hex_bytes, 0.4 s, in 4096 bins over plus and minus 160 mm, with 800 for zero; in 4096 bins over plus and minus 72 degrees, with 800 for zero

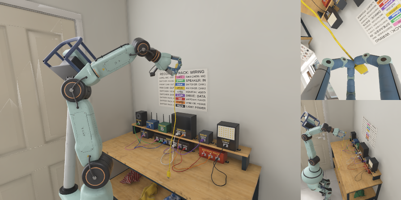R 153 -27 843, 76 44 48, 12 -82 56, 5, tips 0 1 132, 15 8 132, -11 6 132. Base. Camera 628, -1 15 99, 100 5 0

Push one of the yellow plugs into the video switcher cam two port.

7FE8058017F77FB7FFFFF800800800800800800800800800800800800
